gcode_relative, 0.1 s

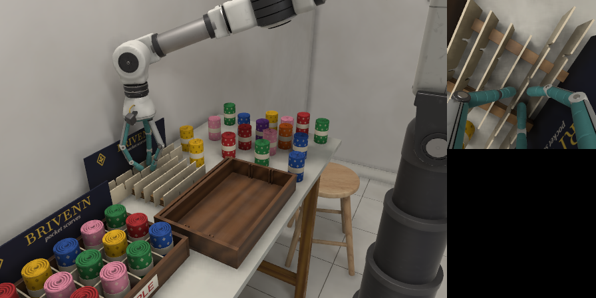R 655 44 54, -1 0 -100, 100 1 -1, 21, tips 0 -17 200, 14 8 200, -14 9 200. Base. Camera 28 640 531, 48 -75 -46, -85 -53 -2

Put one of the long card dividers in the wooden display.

G91 G1 X0.1 Y0.3 Z-1.3
